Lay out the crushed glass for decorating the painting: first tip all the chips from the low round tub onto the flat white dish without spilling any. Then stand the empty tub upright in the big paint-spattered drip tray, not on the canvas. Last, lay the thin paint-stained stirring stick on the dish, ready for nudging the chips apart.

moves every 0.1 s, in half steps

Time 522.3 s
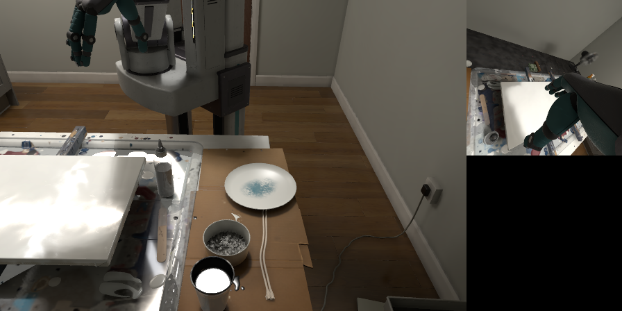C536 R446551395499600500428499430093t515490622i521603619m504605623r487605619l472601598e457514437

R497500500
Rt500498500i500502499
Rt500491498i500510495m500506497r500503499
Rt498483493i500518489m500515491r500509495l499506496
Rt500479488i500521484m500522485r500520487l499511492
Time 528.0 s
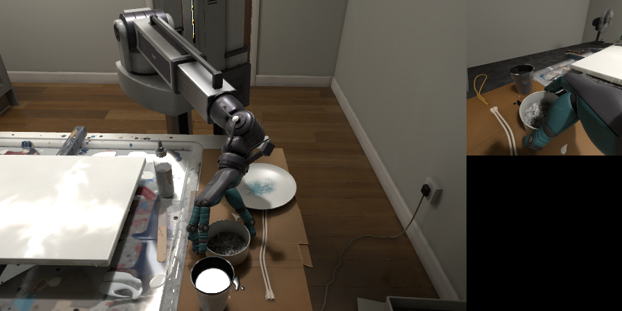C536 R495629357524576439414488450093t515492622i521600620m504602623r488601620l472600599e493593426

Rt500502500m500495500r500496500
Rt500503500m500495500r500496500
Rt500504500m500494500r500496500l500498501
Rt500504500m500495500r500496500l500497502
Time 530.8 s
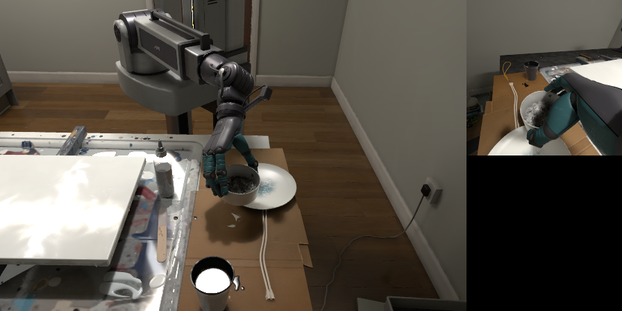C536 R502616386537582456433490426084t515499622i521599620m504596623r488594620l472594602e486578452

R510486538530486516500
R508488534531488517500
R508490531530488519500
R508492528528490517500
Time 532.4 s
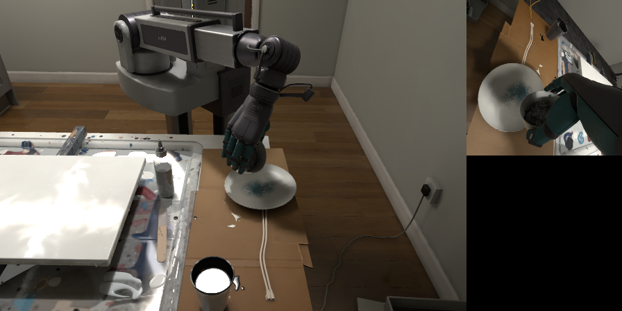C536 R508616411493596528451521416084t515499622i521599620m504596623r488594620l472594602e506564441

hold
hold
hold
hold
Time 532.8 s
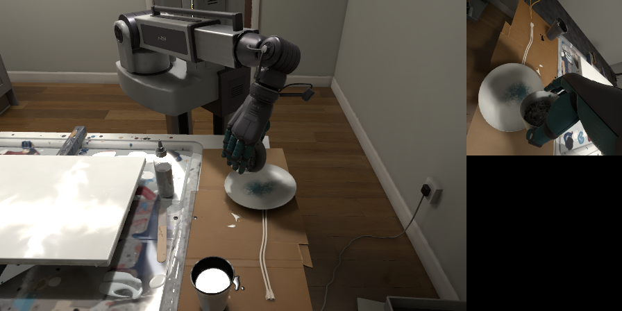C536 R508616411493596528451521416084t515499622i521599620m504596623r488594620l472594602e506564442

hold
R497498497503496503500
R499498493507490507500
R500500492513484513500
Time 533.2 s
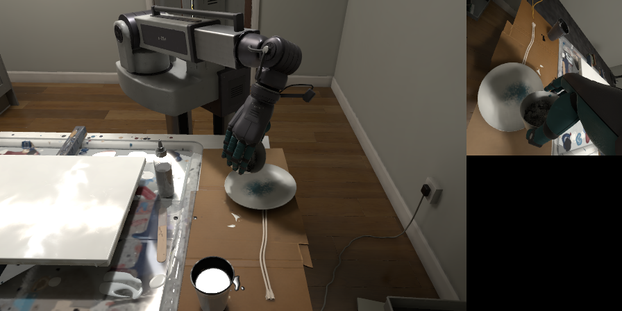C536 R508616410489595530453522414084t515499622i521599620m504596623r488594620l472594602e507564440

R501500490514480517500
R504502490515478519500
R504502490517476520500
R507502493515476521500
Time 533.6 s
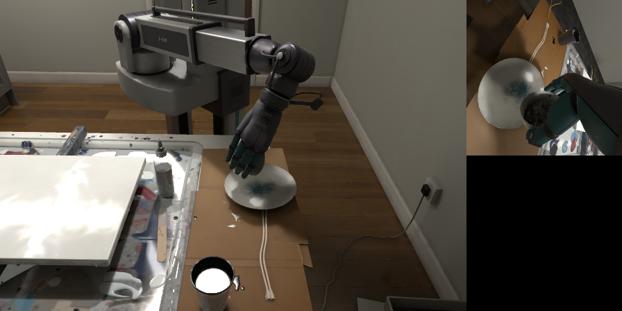C536 R509617408470587538464527411084t516499622i521599620m504596623r488594620l472594602e514565435

R509502494513476521500
R514504494513478521500
R517504494513478521500t499510501
R520504492510482518500
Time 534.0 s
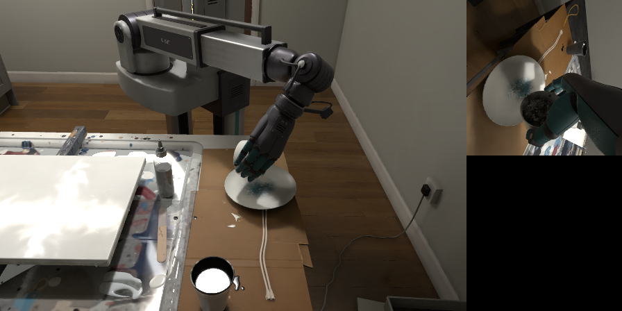C536 R511617407452578540474531408084t516499622i521599620m504596623r488594620l472594602e523569432

R521504490506484514500
R518502487506488511500
R514502486504492510500
R510502485501494507500
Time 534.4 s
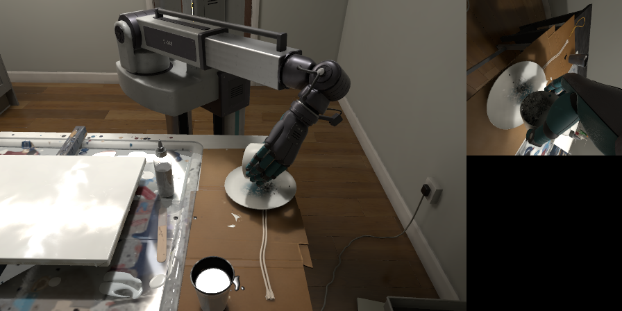C536 R515618404439569538481533408084t515499623i521599620m504596623r488594620l472594602e531572430

R504500484501496504500
R500500483501498504500
R497500483501498504500
R493500482501498504500
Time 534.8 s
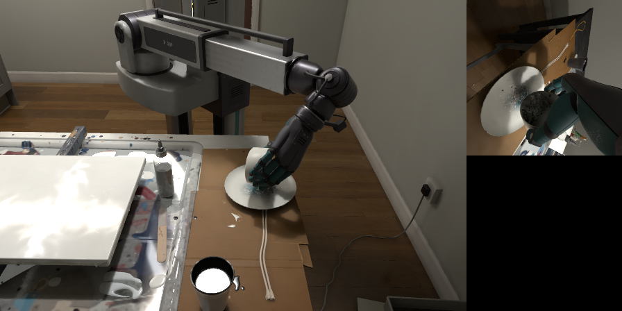C536 R516618401435566537482533408084t515499623i521599620m504596623r488594620l472594602e534573426

R489498483501498504500
R482498484501498504500
R477500486501496504500
R472500488501496504500t498510500
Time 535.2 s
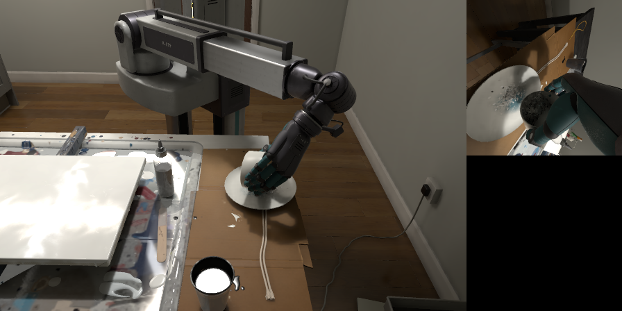C536 R513619397432564536482534408084t515499623i521599620m504596623r488594620l472594602e532574423

R469498494501498504500
R466498503501498507500
R465500510503498509500
R467500518503498509500
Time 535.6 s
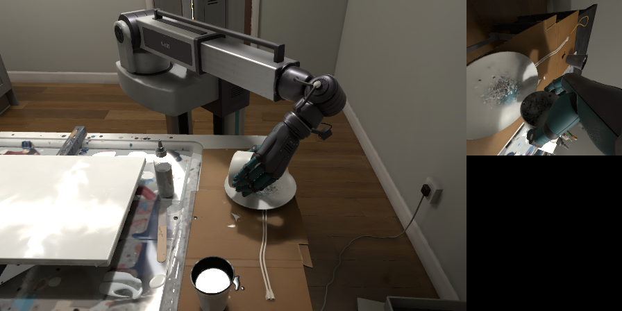C536 R506618397428560536482535408084t514499622i521599620m504596623r488594620l472594602e527576424

R473500527501498507500
R480498534501496507500
R488498537501496507500
R500500537503498506500
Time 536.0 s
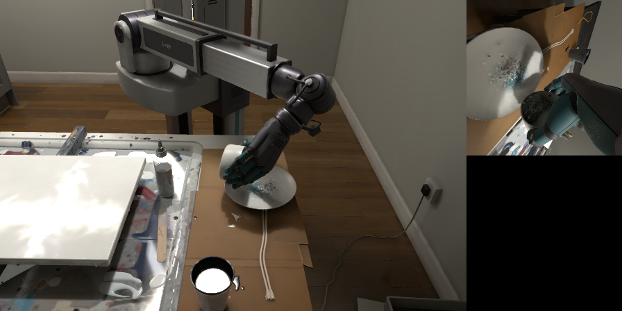C536 R501618404424555535483535408084t514499622i521599620m504596623r488594620l472594602e525578431

R511500537503498506500t501510501
R521498533503498506500
R531498529501498504500
R539498520
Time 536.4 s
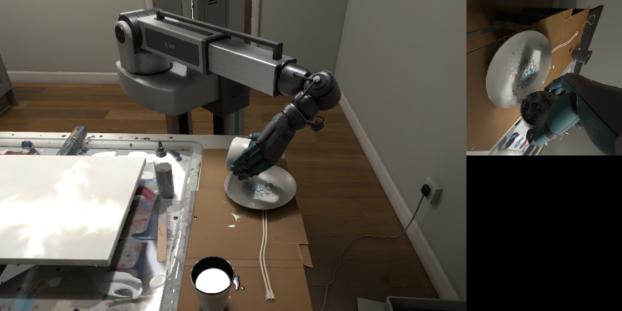C536 R506618411421551534483535408084t515499623i521599620m504596623r488594620l472594602e530579437

R544498510501498501500
R547498499501498501500
R547498488501498501500
R544498479501498501500
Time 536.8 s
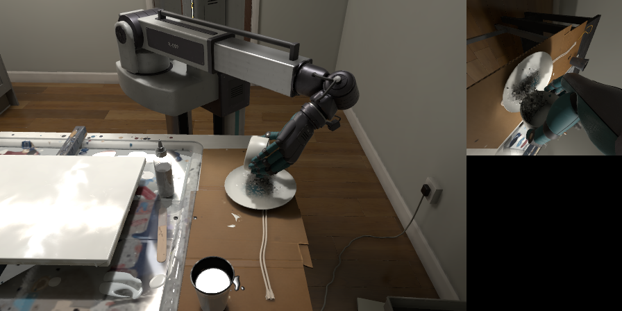C536 R517618411420550533484536408084t515499623i521599620m504596623r488594620l472594602e540579437

R537500472500498503500
R524500465500498503500
R514498461501498504500
R505498462501498504500
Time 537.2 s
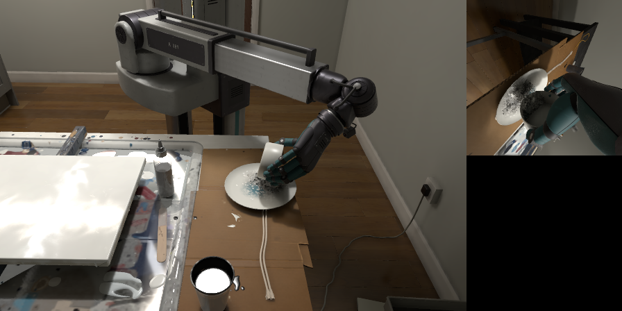C536 R523618404418547533484536408084t515499623i521599620m504596623r488594620l472594602e548580430

R495498463501496504500
R485498467500496506500t499510500
R476500470500498506500
R470500476501498507500
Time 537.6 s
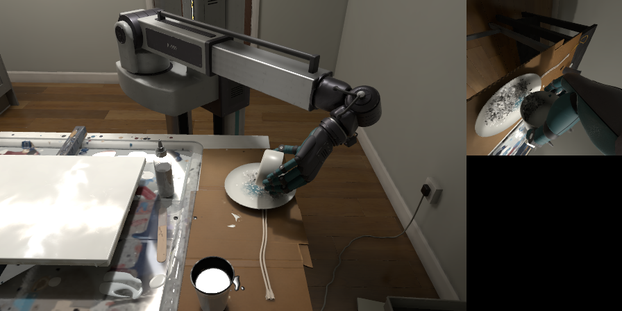C536 R521618396416544531484536408083t515500622i521599620m504596623r488594620l472594602e547582423

R466500483501496507500
R462498493501496507500
R462498501501498507500
R467498507501498507500
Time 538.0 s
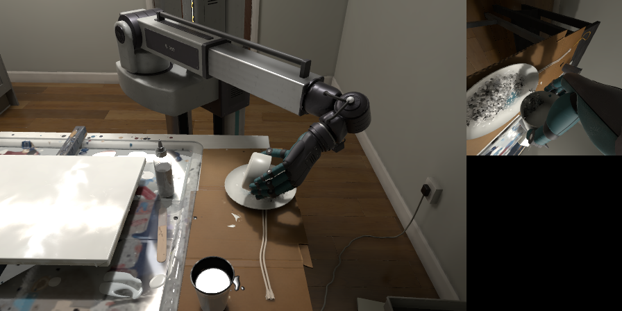C536 R514618394413539530484536408083t515500622i521599620m504596623r488594620l472594602e542584422

R472498511500498506500
R476498518500496506500
R483498522501496507500
R489500523
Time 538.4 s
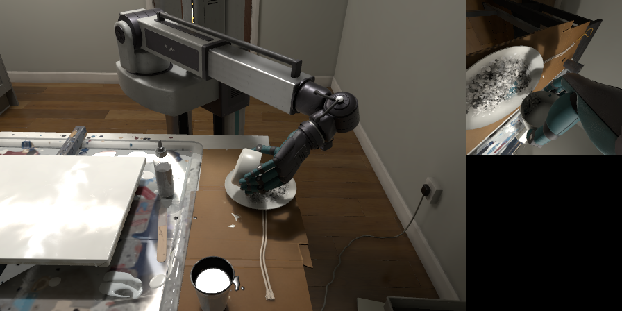C536 R508618398410534528485536408083t515500622i521599620m504596623r488594620l472594602e538586427

R493500521501498504500
R497500523501498504500
R503498523501498507500
R508498520501496510500
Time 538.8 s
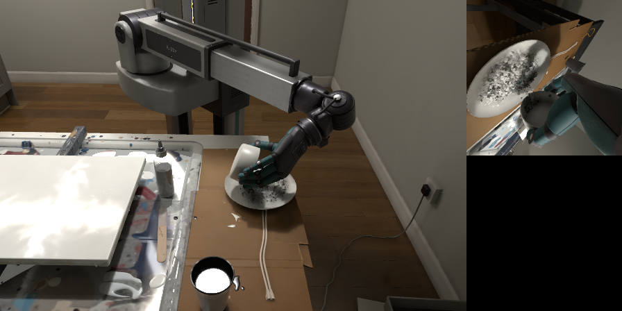C536 R508618403408530527485536408083t515500622i521599620m504596623r488594620l472594602e539587432

R511500517501494510500
R513500510501494510500
R514500506503494514500
R511500503503494517500
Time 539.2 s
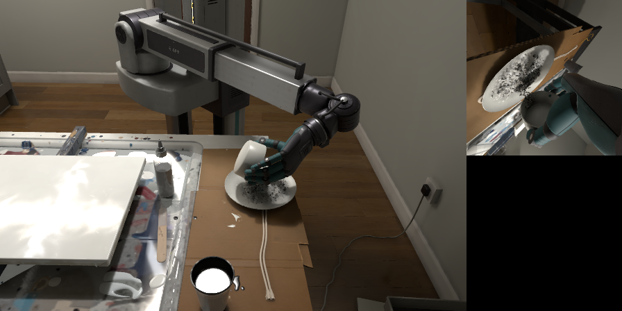C536 R511618405405523523486536408083t515500622i521599620m504596623r488594620l472594602e543591436

R507500501501492516500
R503500500501494513500
R499498499501496510500
R497498500
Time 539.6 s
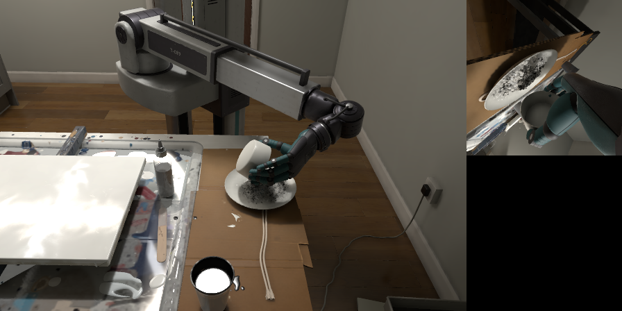C536 R513617405402511519486535407083t515500622i521599620m504596623r488594620l472594602e546595437

hold
hold
hold
hold
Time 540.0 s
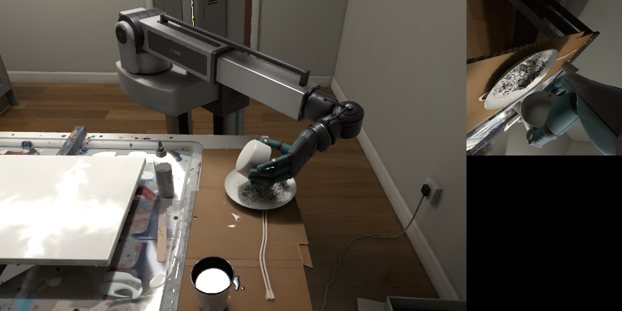C536 R512618405402510519486535407083t515500622i521599620m504596623r488594620l472594602e546595437

hold
hold
hold
R489494494496502499500
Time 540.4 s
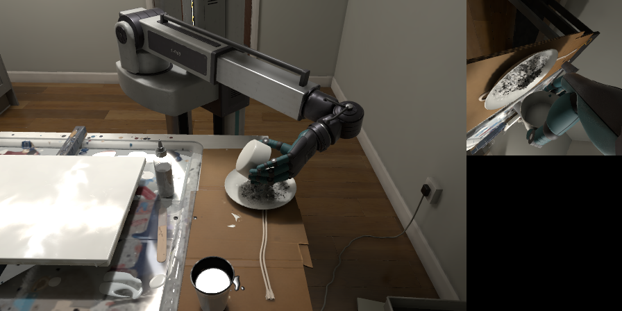C536 R512618405402510519486535407083t515500622i521599620m504596623r488594620l472594602e546595437

R476486487489504497500
R461476477482508493500
R447468468476512490500
R439464464472516488500
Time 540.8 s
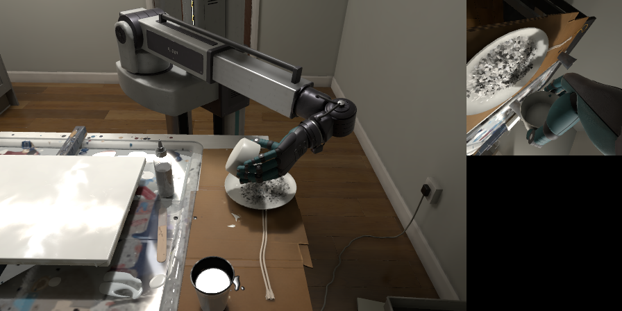C536 R505613401404518523482524405083t515500622i521599620m504596623r488594620l472594602e539591433

R438462466469516488500
R442462467468516490500
R445464470469516488500
R445466473470516490500
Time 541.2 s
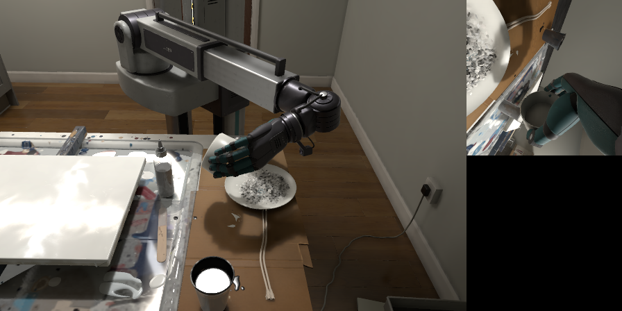C536 R493606394410532529471503404083t515500622i521599620m504596623r488594620l472594602e528584425

R448466476470516490500
R448468478470514490500
R451468481469514488500
R451468484469516488500
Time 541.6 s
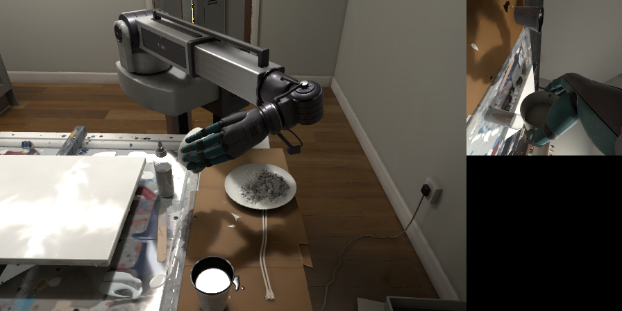C536 R482599389417547530459484410084t515500622i521599620m504596623r488594620l472594602e518577421

R451470487470516490500
R451470490470516490500
R451470493469516488500
R451472495469516488500
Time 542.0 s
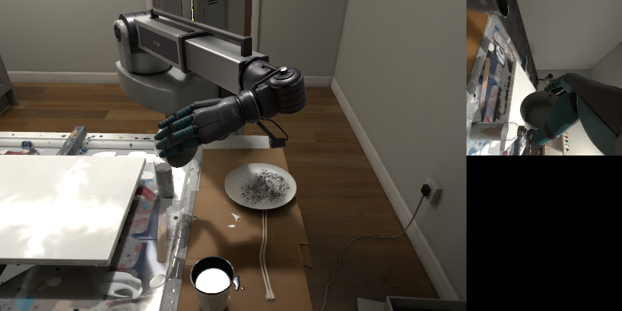C536 R472594386425561527446469422084t515499622i521599620m504596623r488594620l472594602e509570418

R452472500470516490500
R452474502470516490500
R452478505470516490500
R452480508469516488500
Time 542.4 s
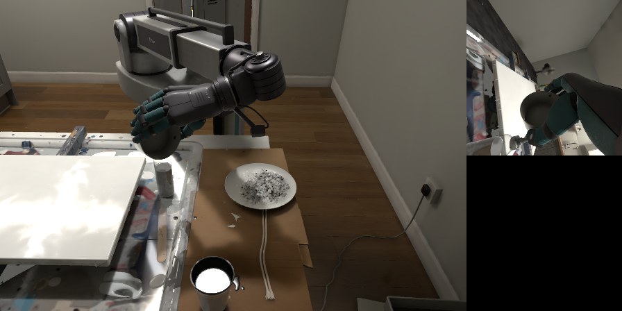C536 R463589386433571521436458436084t515499622i521599620m504596623r488594620l472594602e499564419

R455482511470516487500
R455484514472516488500
R457486517470516490500
R456490521470516490500
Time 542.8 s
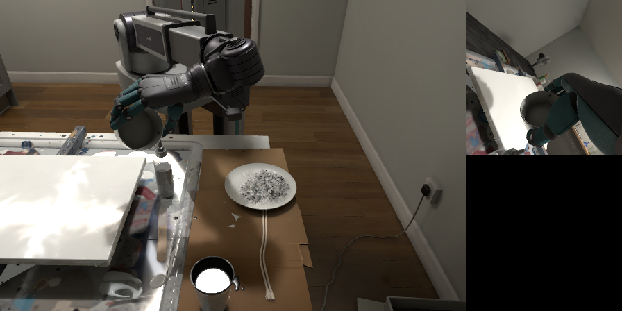C536 R454586389442580511425452455084t515499622i521599620m504596623r488594620l472594602e490560422

R456492524469516488500
R462496527469516488500
R466500528470516490500
R467504529470516490500
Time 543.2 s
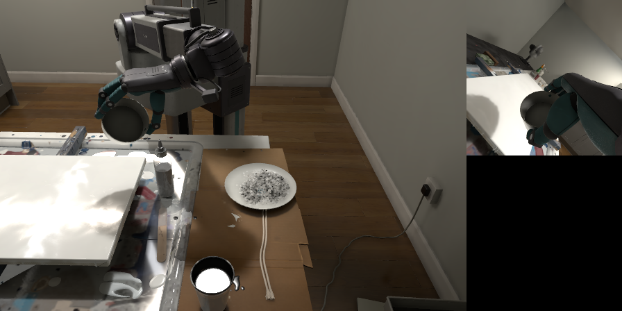C536 R445585395450587496416451479084t515499622i521599620m504596623r488594620l472594602e481559429

R470508532472516488500
R477514537472516488500
R484520538470516487500
R488528540469516488500
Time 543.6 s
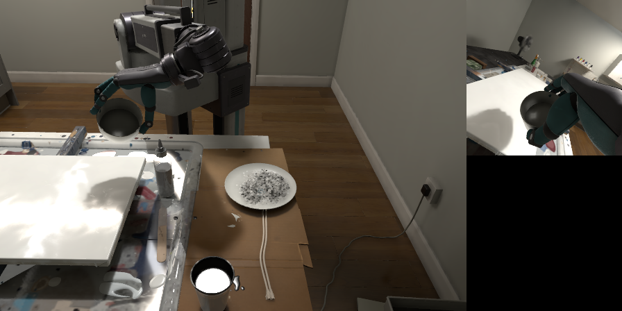C536 R440588402457588481410456500084t515499622i521599620m504596623r488594620l472594602e476560438

R493534544469518488500
R502540545470518487500
R511548545472516488500
R521556547472516488500
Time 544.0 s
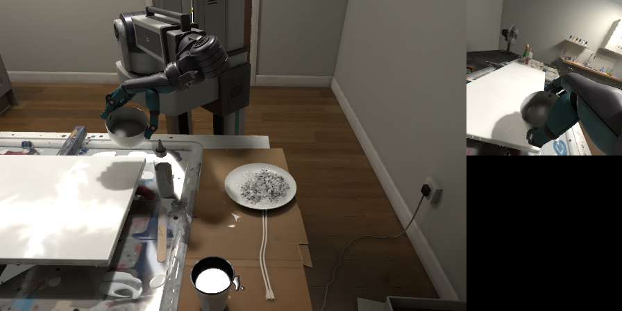C536 R441597411461585465408467521084t515499622i521599620m504596623r488594620l472594602e475568448

R528562548472516488500
R536566548473516487500
R542570546475514488500
R544570539479512490500
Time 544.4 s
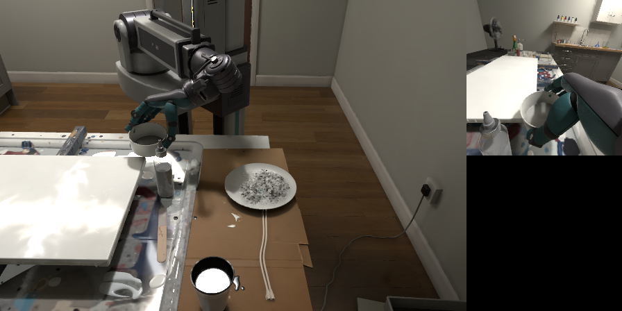C536 R450612421463579451409480537083t515500622i521599620m504596623r488594620l472594602e480580459

R538568530483510491500
R524562519490506493500
R508554509
R503540503500502497500
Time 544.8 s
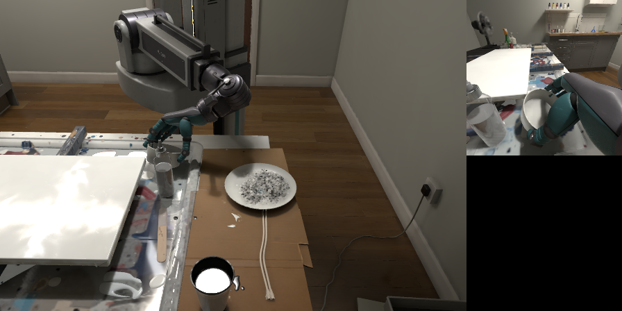C536 R456626426463576446411488543083t515500622i521599620m504596623r488594620l472594602e485591464

R500526500
R497516500
R497508500
hold
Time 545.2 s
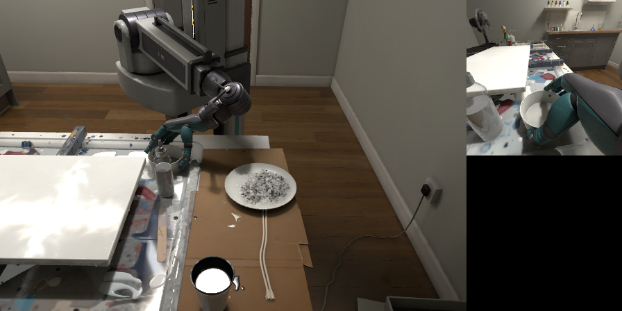C536 R456630426463576446411488543083t516500622i522600620m505596623r488594620l472594602e485593463

hold
Rt499507501i498498501m500494500
Rt499502500i499499500m500498500
Rt500499500i500500499m500501500
Ri500501499r500501500l500501500
Rt500499500i500501499m500501500r500502500
Ri500503498m500501500r500502500l500502499
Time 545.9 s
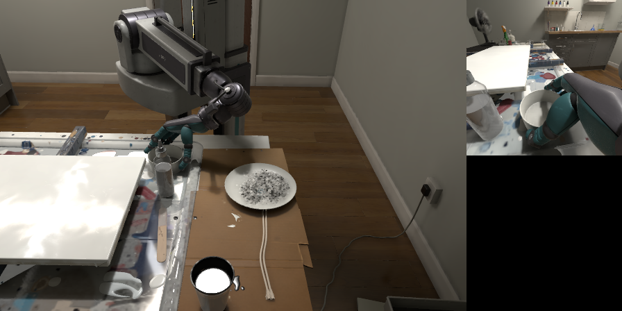C536 R456630426464576446411488543087t517498622i523602620m505598623r488595620l472594602e485594463

R497500500t500497500m500503500r500504500l500503499
Rt499491499i499507495m500508499r500509500l500506497
Rt499490499i499507496m500509499r500508499l500506497
Rm499506499r500507498
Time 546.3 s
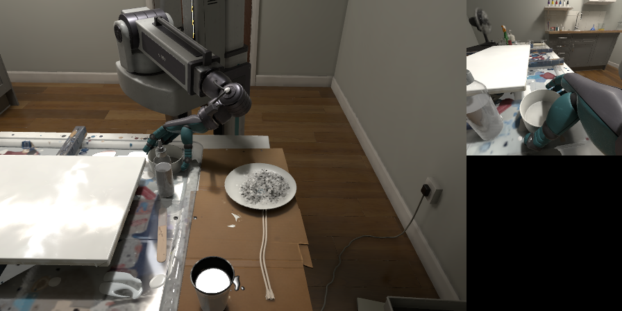C536 R456630426464576446411488543093t516491621i522609615m505605622r488603620l472600599e485594463

Rr500504498l500504497
Ri499500501r500503499
Ri499499501
Ri500498502
Ri500497502
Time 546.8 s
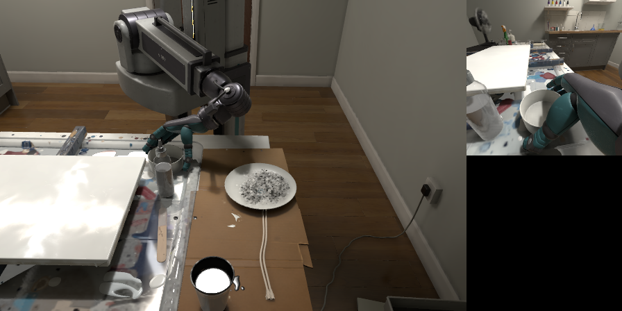C536 R456630426464576446411488543093t516487621i521610616m504607622r488608618l472604597e485594463

hold
Ri500497501
R497498500
R497490500
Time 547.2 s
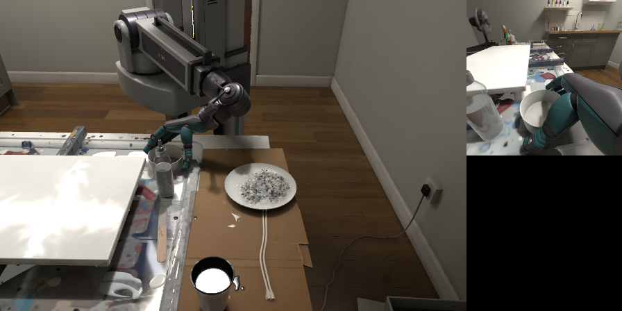C536 R456630426464576446411488543093t516487621i521606618m504607622r488608618l472604597e485594463

R497476500t499500500
R497458500
R494442497
R487432493
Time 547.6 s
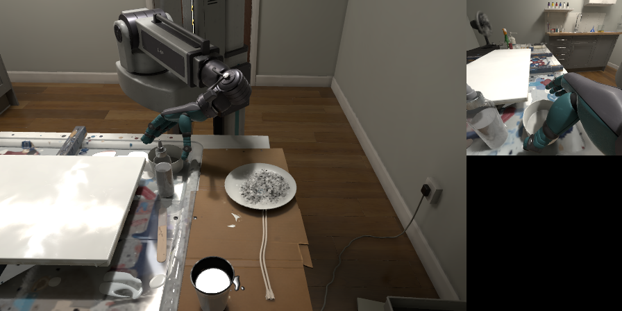C536 R455620425464576446411488543093t515488621i521606618m504607622r488608618l472604597e484587463

R477426486501500499500
R465422476503500497500
R454420467501500496500
R445422464503500494500
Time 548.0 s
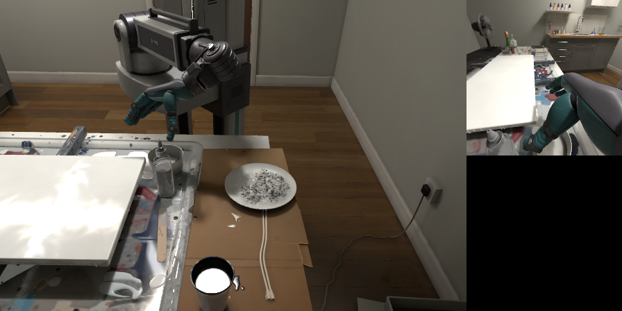C536 R448603420466579448410490543093t515487621i521606618m504607622r488608618l472604597e478572459

R438426460503500494500
R434438453503500492500
R434454447504500490500
R447480437507502487500
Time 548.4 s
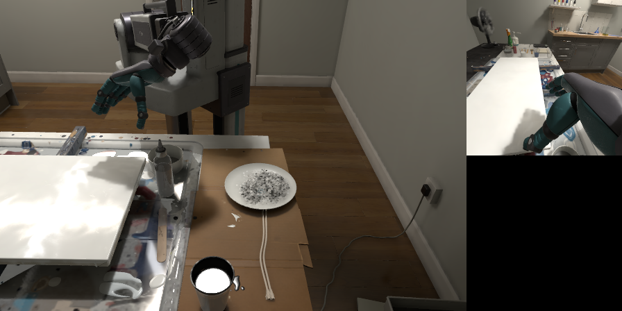C536 R435591409472583452410495543093t515487621i521606618m504607622r488608618l472604597e466559449

R464504429507502485500
R492522424504500484500
R518532424504500484500
R539534425504500487500
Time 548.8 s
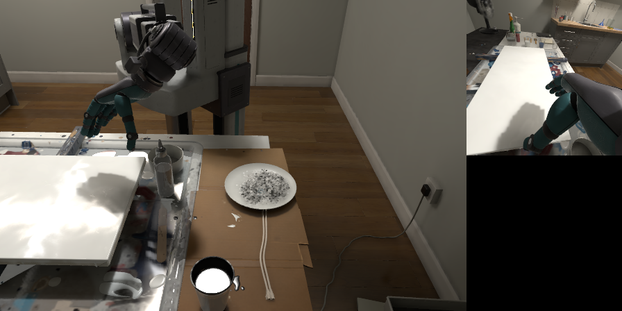C536 R435597393482588456410504544093t515487621i521606618m504607622r488608618l472604597e462557431

R553530428504500487500
R560526433503500489500
R564524434503498489500
R568524438502498487500
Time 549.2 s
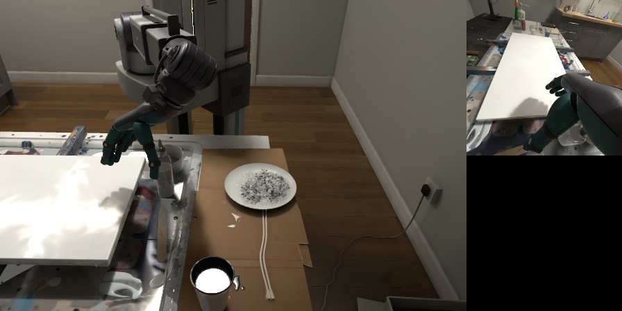C536 R450603378489590459411510544093t515487621i521606618m504607622r488608618l472604597e472559415

R571528441502500487500
R571534447501500490500
R568540455501500490500
R564546465501498490500
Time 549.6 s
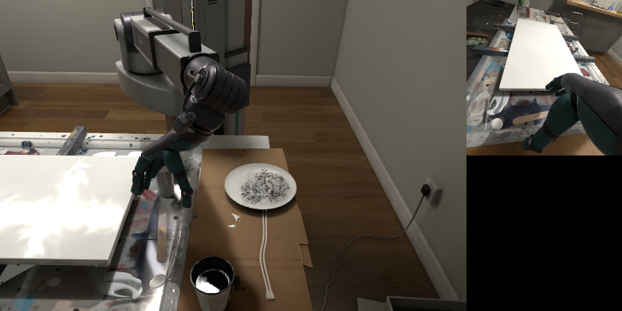C536 R466612367496592460412515545093t515487621i521606618m504607622r488608618l472604597e483563402

R557552472501498490500
R538542482500500492500
R523530492500500494500
R510514499
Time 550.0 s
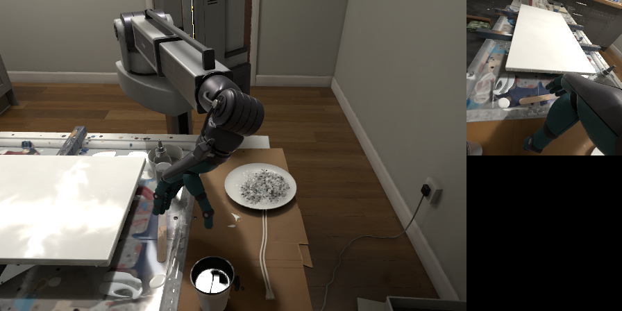C536 R474620363500592460413519545093t515487621i521606618m504607622r488608618l472604597e490570397

hold
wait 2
Rm500499500
Rt500501500i498499501m500488502r500493502l500499500
Ri496499501m500458495r499472503l501483507
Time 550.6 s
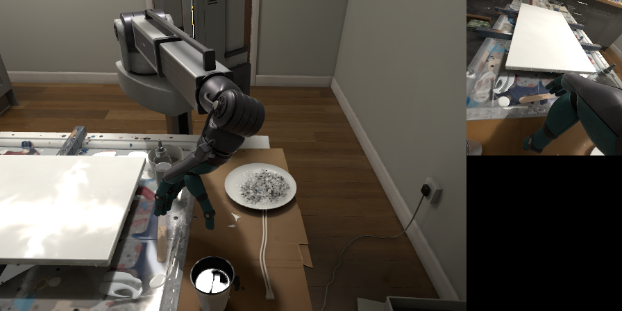C536 R474620364500592460413519545093t515488621i521606618m504604622r488606619l472603597e490571397

Rt500502501i495498501m502439476r501442488l504455504
Rm502449466r503437467l508438484
Rm502475474r503457460l508450469
Rm501491487r502482471l506475472
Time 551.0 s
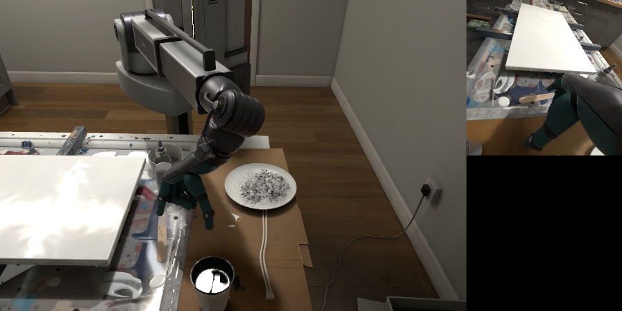C536 R474620364500592460413519545068t515490622i516604618m506540593r490536592l479540587e490571397

Rm501496494r501496491l502494488
Rr501499497l502499497
R497504500m500499498r501499498l502499497
R497514500
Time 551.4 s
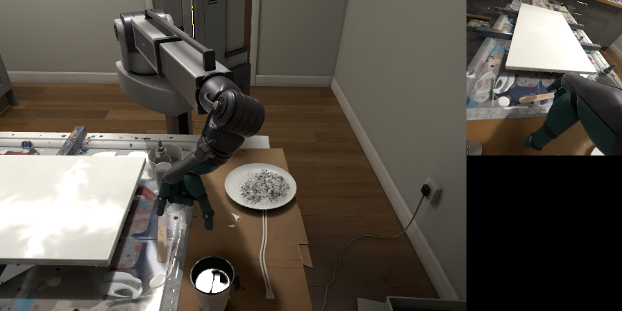C536 R474621364500592460413519545066t515490622i516604618m506536587r491532580l481533574e490571397

R496530499r500500498l501500498
R496542499
R496542499l501500499
R499534499
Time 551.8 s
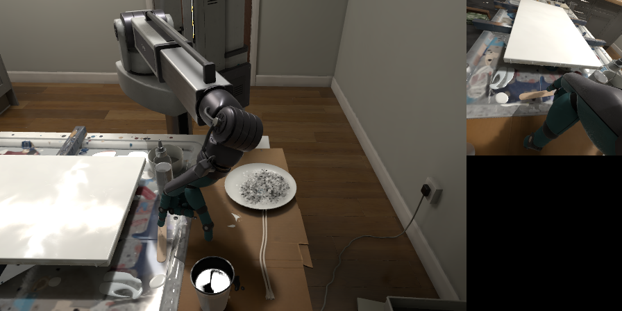C536 R474629363500592460413519545066t515490622i516604618m506536587r492531579l481532571e490578397

R497522500
R497512500
R497506500
hold
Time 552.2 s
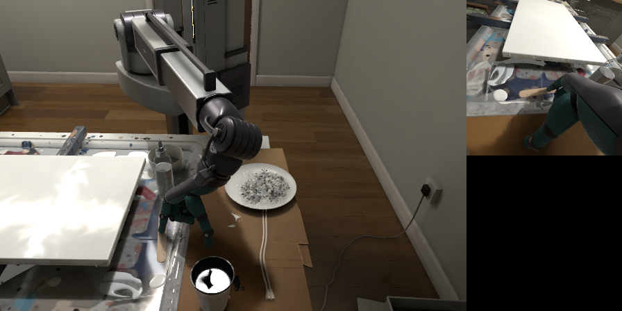C536 R474632363500592460413519545066t515490622i516604618m506536587r491532579l482532571e490581397

hold
R499502501
R499504501
hold
Ri499499500
hold
